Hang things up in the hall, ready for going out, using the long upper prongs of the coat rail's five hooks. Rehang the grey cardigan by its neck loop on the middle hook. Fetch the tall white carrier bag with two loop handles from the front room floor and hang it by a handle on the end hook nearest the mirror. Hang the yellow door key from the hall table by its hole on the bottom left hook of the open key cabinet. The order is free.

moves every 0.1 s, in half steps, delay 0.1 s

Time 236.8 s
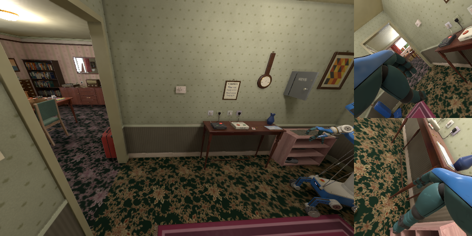C523 R971714581502600504414499550096t515488623i521606624m504606625e999639538 L836644502452586517581551472050t515485624i521421626m504421625e918656430

B503516515
hold
B503501501
B505498500
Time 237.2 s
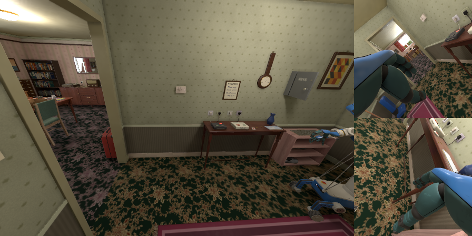C523 R964714574502600504412500547096t515488623i521606624m504606625e999639534 L832644490452586515583550475050t515485624i521421626m504421625e918656418

B509499500
B513500501
B517501502
B520501503
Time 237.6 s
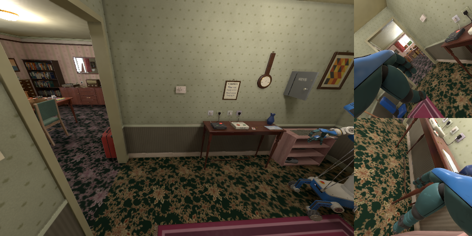C523 R961715577501600503412499547096t515488623i521606624m504606625e999639536 L830643493451586514582551475050t515485624i521421626m504421625e915656419

B523502503
B527502504
B531502504
B534502505
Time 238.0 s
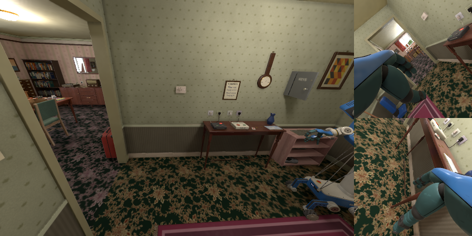C523 R950714578501600504411499546096t515488623i521606624m504606625e999639538 L819643492451586514583551476050t515485624i521421626m504421625e907656420

B537503505
B541503505
B546504505
B547504506
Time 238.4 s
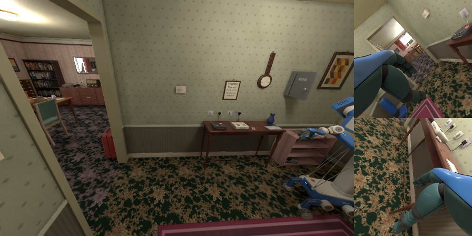C523 R933715582501600503410500545096t515488623i521606624m504606625e999639541 L803643495451586513583551477050t515485624i521421626m504421625e893656422

B549505507
B552505508
B554504508
B556504508
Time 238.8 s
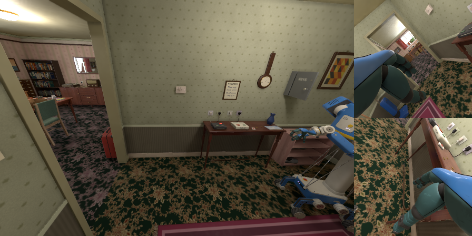C523 R910714584501600504410500543096t515488623i521606624m504606625e999639544 L782644494451586512584551479050t515485624i521421626m504421625e875656423

B559505509
B562506509
B565506510
B567507510
